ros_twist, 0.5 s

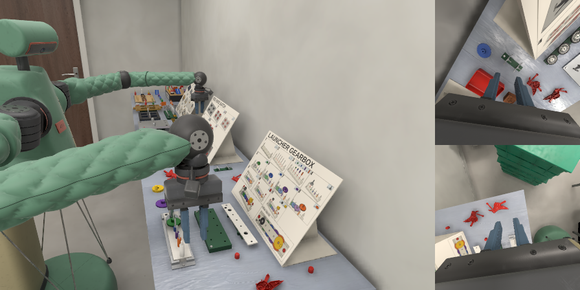R 545 -745 222, 0 -17 -98, -100 -3 0, 25. L 834 500 149, -1 -1 -100, -88 -48 1, 32. Base. Camera 449 -1209 613, 27 89 -37, 96 -28 3

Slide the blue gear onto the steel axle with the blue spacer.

right_twist: {linear: {x: 0.000, y: 0.000, z: 0.000}, angular: {x: 0.00, y: 0.00, z: 0.00}}
right_gripper: {position: 0.025}
left_twist: {linear: {x: 0.143, y: 0.045, z: -0.145}, angular: {x: -0.01, y: 0.01, z: -0.78}}
left_gripper: {position: 0.032}
cmd_vel: {linear: {x: 0.000, y: 0.000}, angular: {z: 0.000}}
